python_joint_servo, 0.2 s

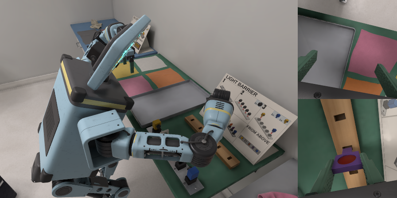R joints 118 39 -82 79 -94 97 -50, 602 -267 94, -1 -2 -100, 100 -1 -1, 47. L joints 144 56 -72 126 -57 110 -101, 346 236 284, 1 0 -100, 1 100 0, 110. Torso joints 351. Base. Camera 4 -721 830, 35 70 -62, 89 -45 0
right.servo_j([2.063, 0.678, -1.427, 1.386, -1.637, 1.694, -0.864])
right.gripper.move(0.047)
left.servo_j([2.506, 0.969, -1.259, 2.207, -0.990, 1.912, -1.771])
left.gripper.move(0.110)
torso.move(0.351)
base.move(0.000, 0.000, 0.000)

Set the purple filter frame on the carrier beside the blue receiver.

right.servo_j([2.126, 0.709, -1.438, 1.448, -1.586, 1.733, -0.828])
right.gripper.move(0.042)
left.servo_j([2.513, 0.967, -1.256, 2.203, -0.984, 1.917, -1.768])
torso.move(0.348)
